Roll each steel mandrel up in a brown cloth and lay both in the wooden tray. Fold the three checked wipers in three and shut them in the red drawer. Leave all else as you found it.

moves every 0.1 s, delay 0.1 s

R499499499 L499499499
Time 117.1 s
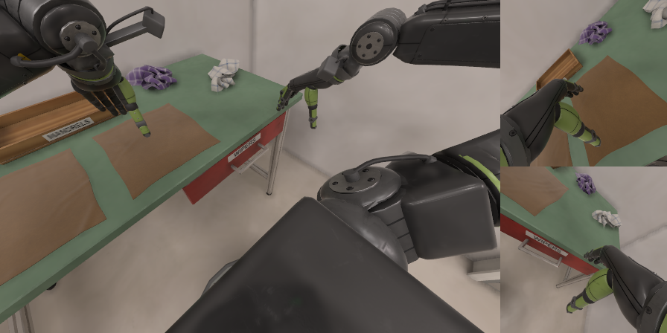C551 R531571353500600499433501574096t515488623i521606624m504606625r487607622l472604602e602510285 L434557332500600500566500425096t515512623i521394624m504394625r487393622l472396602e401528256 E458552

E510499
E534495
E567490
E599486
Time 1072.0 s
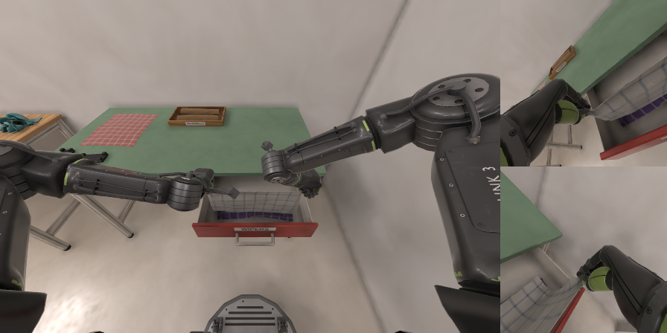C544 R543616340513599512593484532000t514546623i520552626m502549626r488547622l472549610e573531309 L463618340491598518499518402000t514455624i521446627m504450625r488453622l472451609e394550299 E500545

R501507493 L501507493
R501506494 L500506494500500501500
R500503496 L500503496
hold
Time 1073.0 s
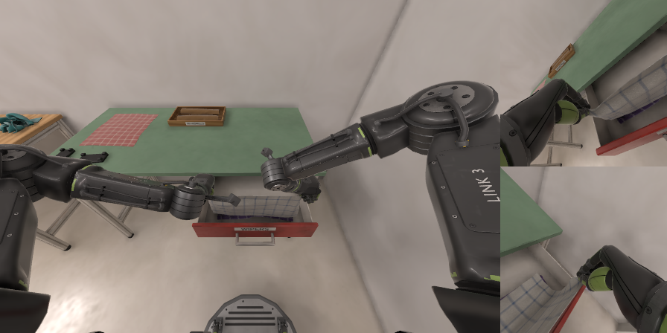C544 R543620338513598512593484532000t514546623i520552626m502549626r488547622l472549610e573533310 L464622338490598518499518402000t514455624i521446627m504450625r488453622l472451609e395553300 E500545

R500505506501500500500 L500506506
R500506507501500500500 L501505507503500501500
R501507508501500500500 L500506507
R501507508501500500500e500513503 L500507508503500500500e504503504
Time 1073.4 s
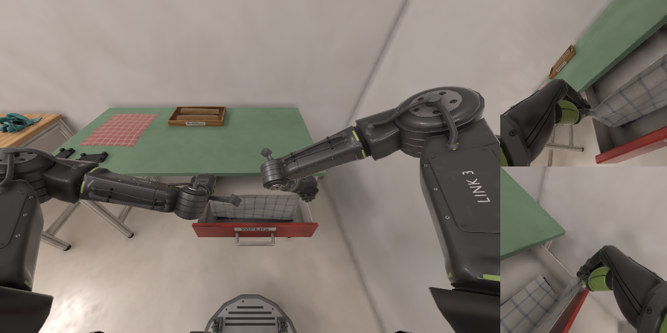C544 R543623341513598513593484532000t514546623i520552626m502549626r488547622l472549610e572535310 L464625342489597521499521402000t514455624i521446627m504450625r488453622l472451609e397555301 E500545

R500507508502500500500e501515503 L500507508503500500500
R501507509e501512502 L501507509503499501500
R501508509e498509502 L501508509503499501500
R500508509501500500500 L500508509503500501500
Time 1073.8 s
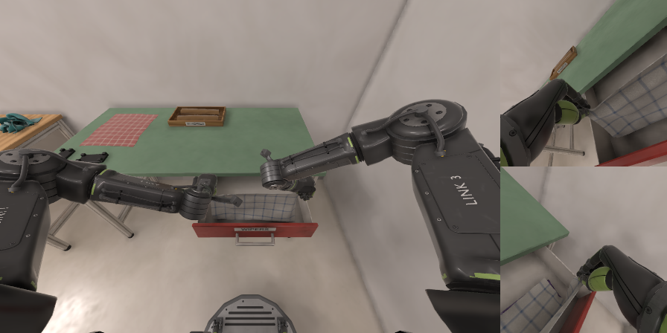C544 R543627345513598515593483532000t514546623i520552626m502549626r488547622l472549610e572541311 L464629345488596524499525403000t514455624i521446627m504450625r488453622l472451609e398557302 E500545

R500508510502500500500e499513502 L500508510503500501500
R500508510502500500500e504518501 L500509509503500500500
R501508510 L500509509503500500500
R501509510502500500500 L500508510504500501500
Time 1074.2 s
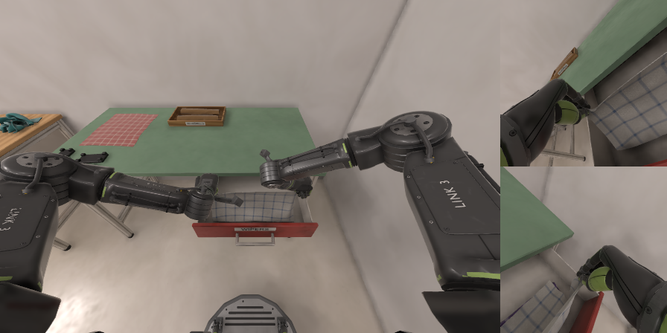C544 R543631350513598516593482531000t514546623i520552626m502549626r488547622l472549610e572546312 L464633350487595529500529404000t514455624i521446627m504450625r488453622l472451609e400560303 E500545

R501509511 L501508510504500501500
R501508510e499514501 L500509510503500501500
R500508510502500500500e500517501 L500509510503499501500
R501509510e498515500 L500509510504499501500e505505503
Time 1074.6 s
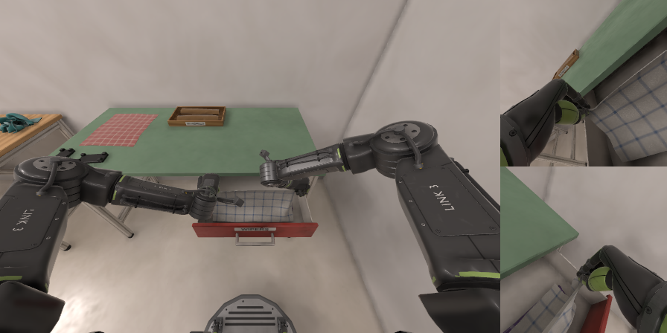C544 R543635355513598518593482531000t514546623i520552626m502549626r488547622l472549610e571551313 L464637355486593533499533406000t514455624i521447627m504450625r488453622l472451609e403564304 E500545

R501509510502500500500 L500509510503500501500
R500508510 L501508510503500500500
R500508510e497513500 L500508509503500500500
R500508510502500500500e499515499 L500508509503500501500
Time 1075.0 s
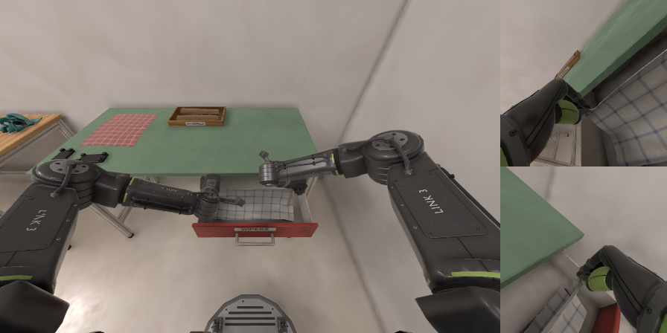C544 R543639360513597520593481531000t514546623i520552626m502549626r488547622l472549610e570556313 L464641360485592537500537407000t514455624i521447627m504450625r488453622l472451609e405567305 E500545

R501507509e498512499 L500508509504500501500
R501507509e495510500 L500508509
R501507509501500500500 L500507508503500501500
R500507508502500500500 L500506508503500501500
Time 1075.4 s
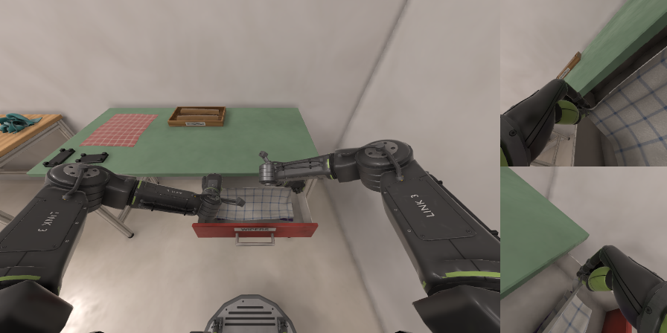C544 R543643365513597521593481530000t514546623i520552626m502549626r488547622l472549610e568562313 L464645365485590541499541409000t514455624i521447627m504450625r488453622l472451609e408570305 E500545

R500506508 L500506508503500500500
R501506507 L500506507502500500500
R501505506501500500500e497510499 L500505506502499501500
R500505506e498512498 L500505506503499501500
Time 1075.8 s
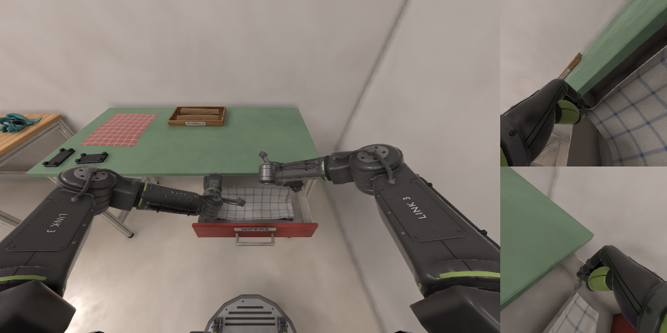C544 R543647369513596523593480530000t514546623i520552626m502549626r488547622l472549610e566564313 L464648369484588544499545411000t514455624i521447627m504451625r488453622l472451609e410573306 E500545

R501505505501500500500e498511498 L501505505
Re498506499
L500499500
hold
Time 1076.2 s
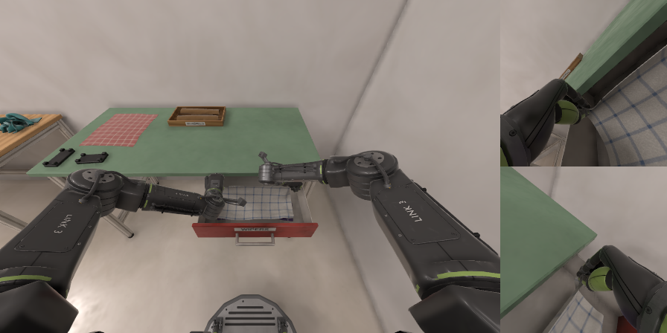C544 R543649371513596524593480530000t514546623i520552626m502549626r488547622l472549610e565568312 L464651371483587546500547412000t514455624i521447627m504451625r488453622l472451609e412575306 E500545

hold
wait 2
R500499500 L499499500
hold
hold
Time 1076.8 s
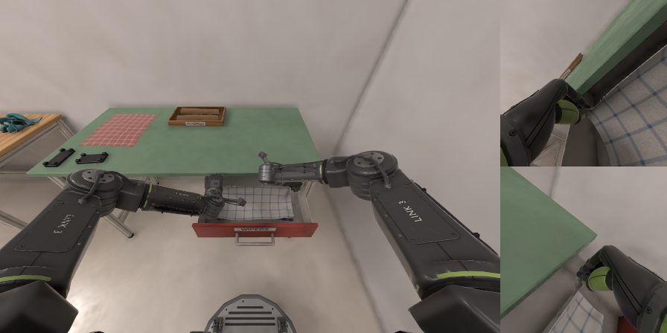C544 R543649371513596524593480530000t514546623i520552626m502549626r488547622l472549610e565569312 L464651371483587546499547412000t514455624i521447627m504451625r488453622l472451609e412575306 E500545

hold
R500500496 L500500497499500500500
R500501493499500500500 L500502494497500500500
R501502491 L500503492496500500500
R501503491499500500500 L500503492496500500500
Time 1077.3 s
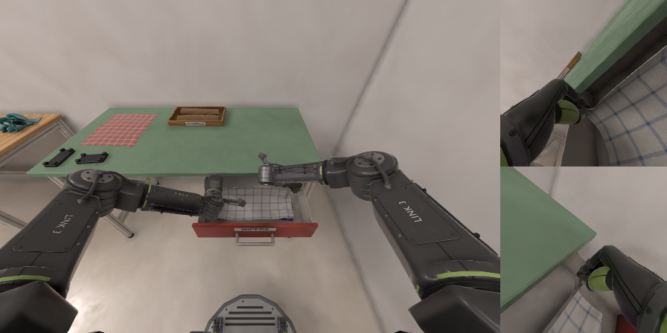C544 R543649369513596523593480530000t514546623i520552626m502549626r488547622l472549610e566569312 L464652369483588544499544410000t514455624i521447627m504451625r488453622l472451609e412575306 E500545

R501503491498500500500 L500503492495500500500
R500503490498500500500 L500503491495500500500
R500504490498500500500 L501503491495500500500
R501505489497500500500 L501504490494500500500e501496502
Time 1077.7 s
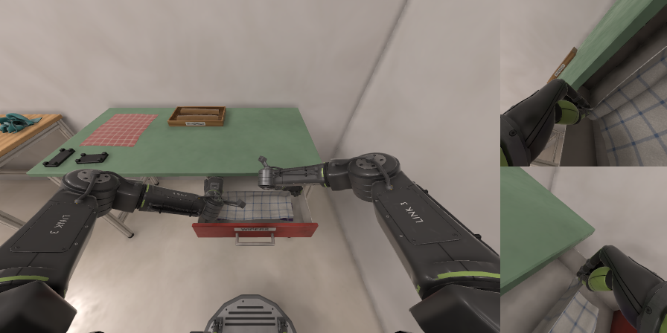C544 R543651366513597520593481531000t514546623i520552626m502549626r488547622l472549610e567570312 L463654366483591537499538407000t514455624i521446627m504450625r488453622l472451609e411575305 E500545

R501505489 L500505490494500500500
R501505489498500501500 L500505490494500500500
R500505489497500500500 L500505489493500500500
R500505489497500500500 L500504490493500500500
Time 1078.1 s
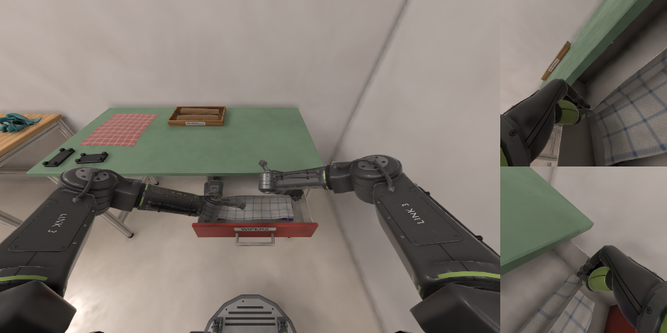C544 R543654361513598517593483531000t514546623i520552626m502549626r488547622l472549610e568571311 L464656362483594528499529404000t514455624i521446627m504450625r488453622l472451609e411573306 E500545

R500506489497500500500 L500504490494500500500
R501506488 L500505490494500500500
R500506488498500500500 L500505490493500500500
R500506489497500500500e498502500 L500505490493500501500
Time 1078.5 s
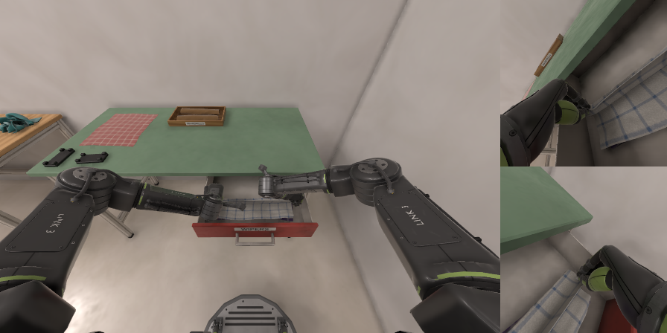C544 R543657356513598513593484532000t514546623i520552626m502549626r488547622l472549610e569572311 L464659357483597519499519402000t514455624i521446627m504450625r488453622l472451609e410573305 E500545

R500506489497500500500e498501500 L500505490494500501500
R500506489498500500500 L500505490494500500500
R501507489498500500500 L500505491494500500500
R501506490497500500500 L500505491495500500500
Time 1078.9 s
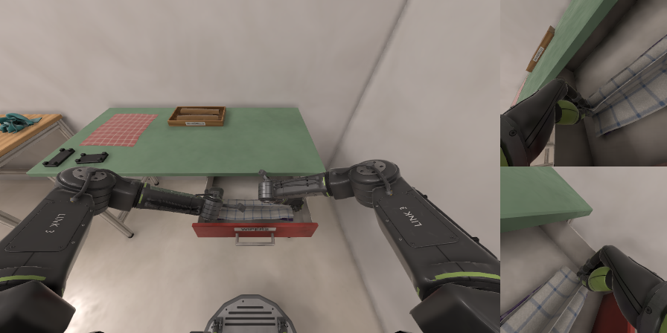C544 R543660352513599509593485533000t514546623i520552626m502549626r488547622l472549610e569573310 L463661353483598510499510400000t514454624i521446627m504451625r488453622l472451609e410573306 E500545

R501506490 L501504491495500500500e503498502
R500506490498500500500 L500504491495500500500
R500506491498500500500 L500504492495500500500
R500506492498500500500 L500504493495500500500
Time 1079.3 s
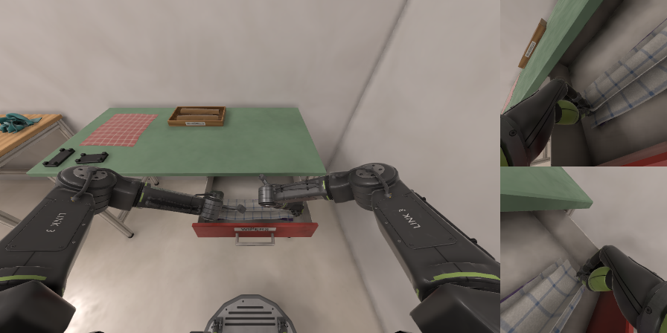C544 R543663348513599506593486533000t514546623i520552626m502549626r488547622l472549610e569575310 L463664350483598503499503400000t514454624i521446627m504451625r488453622l472451609e410572306 E500545

R500506492498500500500 L500503494496500500500
R500505492 L500503494496500500500
R500504493499500500500 L500503494496500500500
R501504494498500500500 L501502494497500500500
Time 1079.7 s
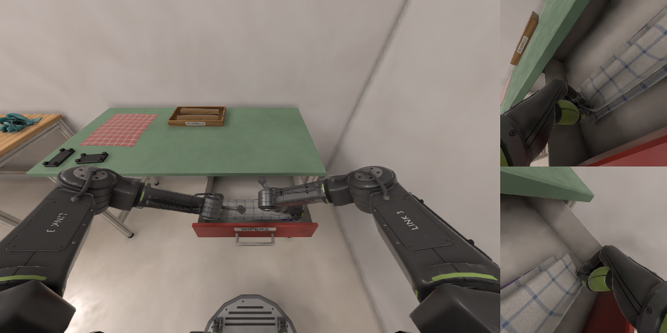C544 R542666345513599504593487534000t514546623i520552626m502549626r488547622l472549610e569577309 L463666347483598496499496400000t514454623i521446627m504451625r488453622l472451609e410573306 E500545

R501502496 L501501496498500500500
hold
R500499499 L500500499
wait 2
Rt505522489i499484493m502492495r500501500l500501500 Lt504477488i499518492m501505497r499498500l500498500
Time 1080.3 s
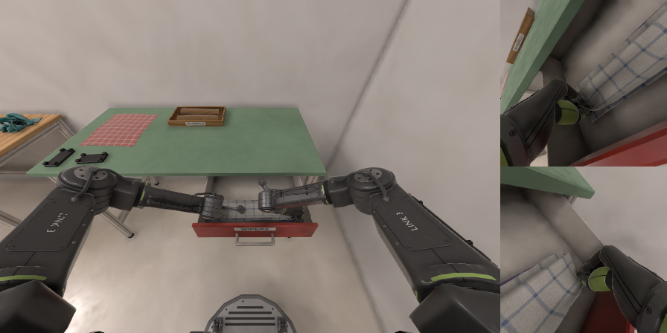C544 R543667343513599502593487534000t514546623i520552626m502549626r488547622l472549610e569578309 L463666345483598493499493400000t514454623i521446627m504451625r488453622l472451609e410573306 E500545

Rt503507496i500496498m502501498r500507500l499506500 L500500498t503494496i500506497m500495499r500494499l499493501
Rt502489500i501509499m501511499r499519502l499518501 L500499497499500500500t501514500i499491499m500487500r499483500l499482501
Rt501483501i500512500m501511500r500513500l500516500 Lt502518502i499487500m500481502r500482501l500481500
R500498498t501480502i500515500m501513500 L500498498499500500500t502523502i499484499m500484501r500489500l501487499
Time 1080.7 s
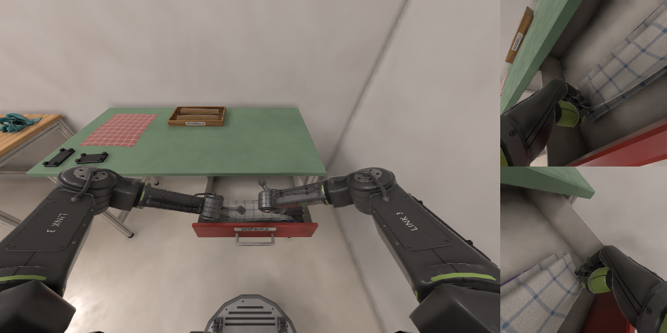C544 R543667343513599502593487534000t515541623i521556625m503556625r487560623l471561610e569578309 L463667345483598492499492400002t514459623i521441626m504444624r487442622l471438610e410573306 E500545

Rt500488501i500508500r500504499l501504499 L500498498498500500500t500513501m500488501r500493500l501494499
Rt500496501i500502500m500504500 L500498498t499505500i499494498m500492500
Rt500501500 L500498498499500500500r500497500
R501498499 L500498498t500499500
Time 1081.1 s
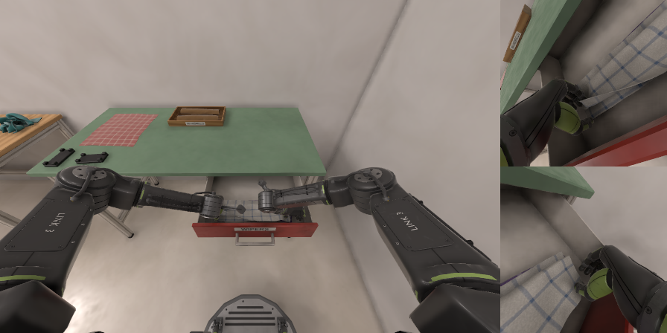C544 R542667343513599502593487534025t515527624i521567625m504566625r487565622l472568609e569578309 L463666344483598490499490400032t515476624i521428625m504429625r487432622l472429609e410572306 E500545

Rt500501500i500499500m500499500 L500498498499500500500i500501500m501500500
L500498498i500503500m501502500
L501498498499500500500i500504501m500503501
hold
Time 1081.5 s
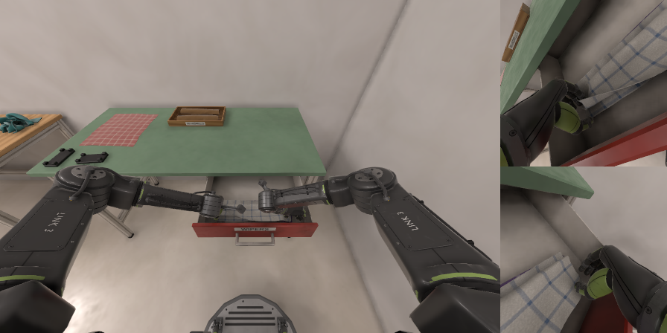C544 R543666343513599502593487534022t515528624i521565626m504565625r487566622l472568609e570578309 L463666344483598489499488401031t515475624i521428624m505429625r487431622l472429609e410572306 E500545

Li500503501m500502501
L500499499i500503500
Lm500501500
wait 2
R500494499 L500494500
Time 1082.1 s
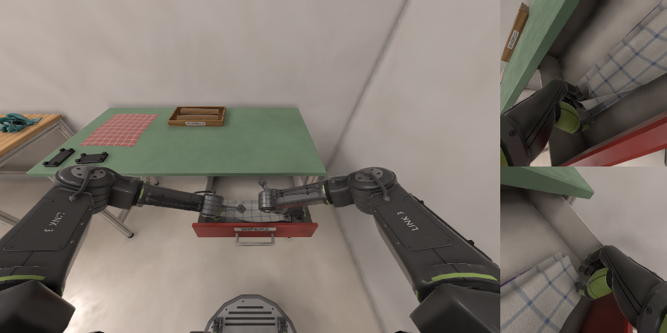C544 R543666343513599502593487534022t515528624i521565626m504565625r487566622l472568609e570578309 L463666343483598488499488401028t515475624i521432625m504432626r487431622l472429609e410572306 E500545

R500489500 L500489500501500500500
R500485501 L501485500e497490501
R499484500 L501484500501500499500m500500499e497489501
R499483501 L501483501501500499500e496490500
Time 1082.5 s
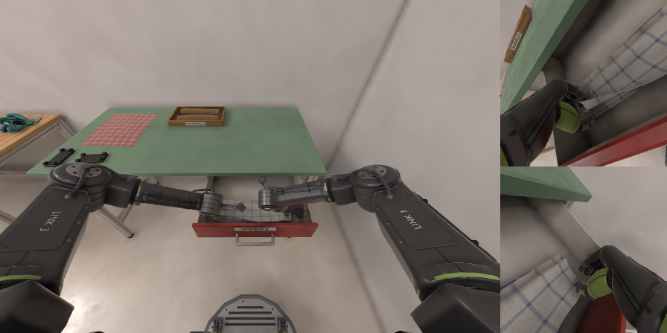C544 R543664343513599502593487534022t515528624i521565626m504565625r487566622l472568609e571576309 L463663344483598489499489401028t515475624i521432625m504432626r487431622l472429609e409569306 E500545

R500482502 L501483501501500499500e496490500
R500481501 L501482501502500499500
R500481501e503488502 L500482501
R499483501e502486502 L501482501501500499500m500499501
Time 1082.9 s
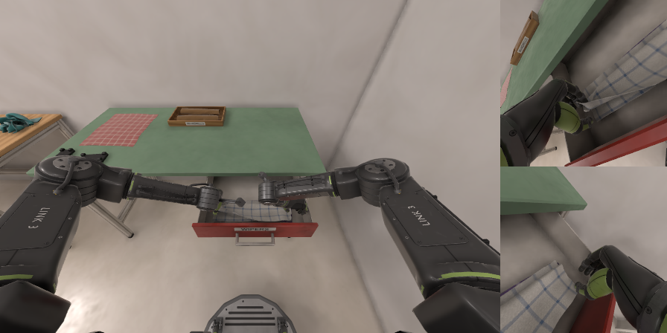C544 R542655344513599502593487534022t515528624i521565626m504565625r487566622l472568609e573571310 L464655344485598491499491400027t515475624i521432625m504432625r487431622l472429609e407565306 E500545

R499484501 L501483501501500499500i501500500
R500485500500500500500 L501485501
R500487501 L500488500501500500500
R500493500 L500493499
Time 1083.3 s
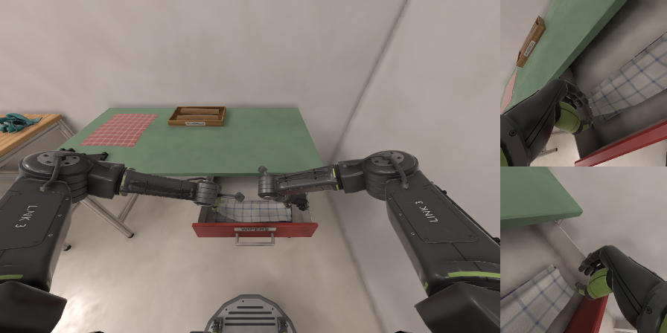C544 R542649345513599502593487534022t515528624i521565626m504565625r487566622l472568609e574567311 L464648345486599493499492400028t515475624i522432625m504431626r487431622l472429609e405561305 E500545

R500497499 Li499500500
hold
hold
R500489500501497502500t500498500i500502500m500502500r500502500l501502500 L501489500501500498500t500497500i500501500m500501500r500501500l500501500
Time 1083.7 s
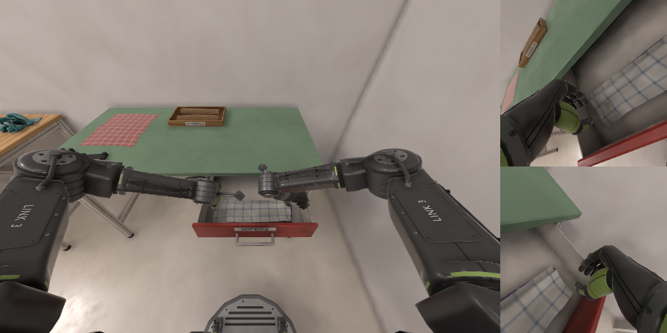C544 R542647345513599502593487534022t515528624i521565626m504565625r487566622l472568609e574566311 L464647345486599493499493400028t515475624i521432625m504431626r487431622l472429609e404560305 E500545

R499479501501494503500 L501479501502499496500t501493499i500504499m500503499
R499474501501492503500 L501473501502499496500t500498500i500501500m500501500
R498473500501491504500 L501473500502500496500t500502500i500499500e491487495
R498472501502491504500 L501472501503500495500e489485494
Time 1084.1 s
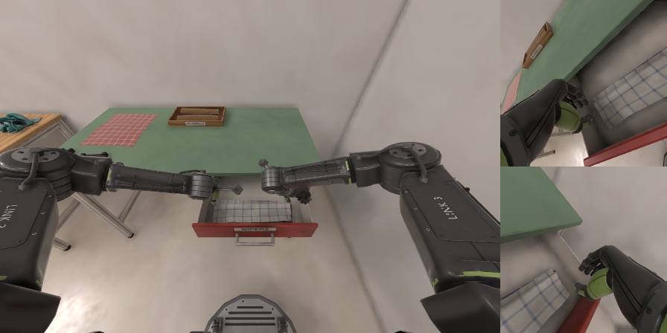C544 R541639346509600504590490542026t515526624i521567626m504567625r487568622l473570609e578561310 L465638346491599495499495400022t515471624i521434625m504433625r487432622l472430609e401558304 E500545

R498473502502490504500e515480496 L501473502503500494500e489487494
R497476501501489504500e514482495 L501476501502500495500e494495496
R497478502500488504500e514484494 L501478502502500496500e493492494
R497482502500486502500e511487494 L500482502e496490497
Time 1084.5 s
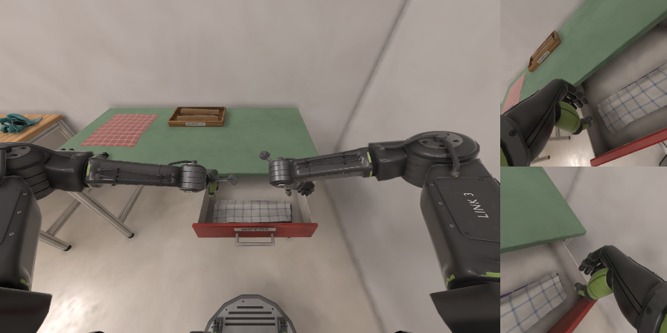C544 R540628347501600507583495556026t515526624i521567626m504567625r487568622l473570609e585553308 L465628347498600499499499400026t515474624i521433625m504433626r487432622l472430609e397553301 E500545

R496484501499484500500e509488495 L501483501
R495483501499483500500e508487495 L502483501
R496484502499482500500 L501485502
R496485502499482499500 L501485502
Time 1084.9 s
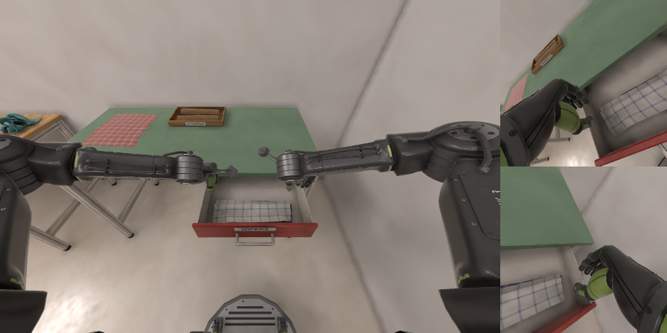C544 R538621348499600506567497574026t515526624i521567626m504567625r487568622l473570609e589547306 L466621348500600500499500400026t515474624i521433625m504433626r487432622l472430609e396548300 E500545

R495486502499483499500 L501485502
R494486502499483500500 L502487501500500499500
R495488501499483500500 L501488501
R495489501500484499500 L501489501
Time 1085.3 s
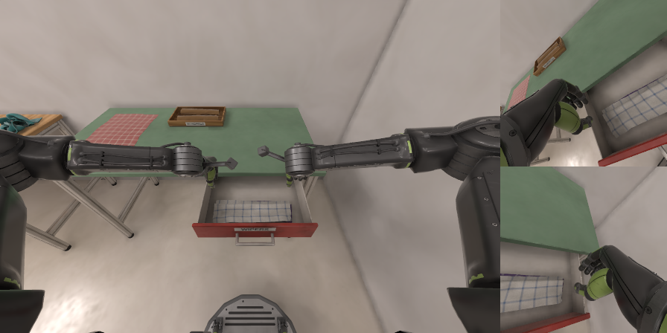C544 R535615349499600503545498589026t515526624i521567626m504567625r487568622l473570609e594543303 L466615350500600500499500400026t515474624i521433625m504433626r487432622l472430609e395545299 E500545

R495491501500484499500e507491494 L501491501
R495492501499484500500e506493494 L501492501
R495493501499485500500 L501493501
R495494501499487500500 L501495501
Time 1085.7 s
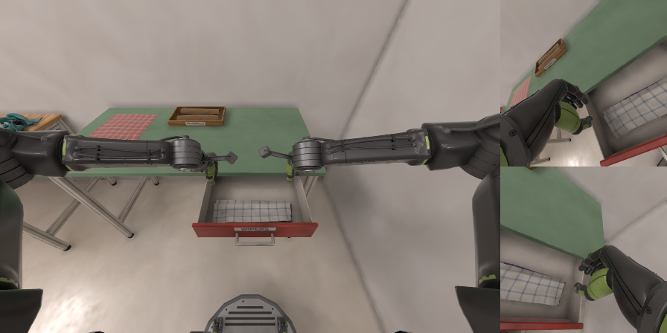C544 R533612350499600502522498598026t515526624i521567626m504567625r487568622l473570609e597539300 L466611350500600500499500400026t515474624i521433625m504433626r487432622l472430609e395543299 E500545

R495496501499488500500 L500497501
R496498501500489500500 L500498500
R497498500500490500500 L500498500
R498499499500494500500
